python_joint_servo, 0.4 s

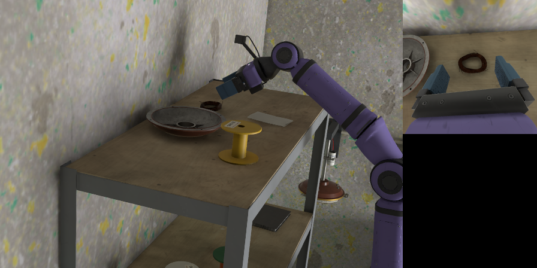R joints 61 -2 50 60 19 67 162, 747 -98 467, 83 13 -55, 16 -99 1, 94. Camera 253 1443 881, 32 -89 -32, -93 -36 7
arm.servo_j([1.059, -0.032, 0.864, 1.044, 0.335, 1.171, 2.820])
arm.gripper.move(0.094)

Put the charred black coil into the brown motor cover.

arm.servo_j([1.001, 0.022, 0.911, 1.106, 0.234, 1.053, 2.870])
